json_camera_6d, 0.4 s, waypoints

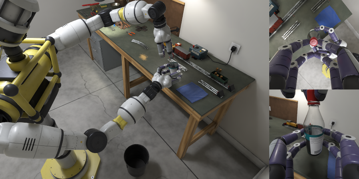R 311 -161 1386, 62 -56 55, 76 26 -60, 65, tips 29 -45 234, 29 46 234, -29 47 234, -29 -46 234. L 242 -261 1293, 31 67 67, -13 73 -67, 27, tips 30 25 235, 29 -28 234, -29 -10 228, -29 10 229. Camera 1858, -1 -72 -70
{"right": {"position": [0.311, -0.161, 1.386], "rotation": [-0.191, -0.788, -0.585, 0.759, 0.259, -0.597], "gripper": 0.065, "thumb": [0.029, -0.045, 0.234], "index": [0.029, 0.046, 0.234], "middle": [-0.029, 0.047, 0.234], "ring": [-0.029, -0.046, 0.234]}, "left": {"position": [0.242, -0.261, 1.293], "rotation": [0.942, -0.118, -0.315, -0.131, 0.733, -0.668], "gripper": 0.027, "thumb": [0.030, 0.025, 0.235], "index": [0.029, -0.028, 0.234], "middle": [-0.029, -0.010, 0.228], "ring": [-0.029, 0.010, 0.229]}}

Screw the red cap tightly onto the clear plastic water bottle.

{"right": {"position": [0.312, -0.162, 1.385], "rotation": [-0.187, -0.790, -0.584, 0.760, 0.260, -0.596], "gripper": 0.050, "thumb": [0.029, -0.021, 0.227], "index": [0.029, 0.011, 0.223], "middle": [-0.029, 0.009, 0.222], "ring": [-0.029, -0.010, 0.222]}, "left": {"position": [0.243, -0.264, 1.297], "rotation": [0.900, 0.037, -0.435, -0.315, 0.743, -0.590], "gripper": 0.012, "thumb": [0.030, -0.001, 0.224], "index": [0.026, 0.010, 0.217], "middle": [-0.029, 0.008, 0.220], "ring": [-0.029, -0.008, 0.220]}}
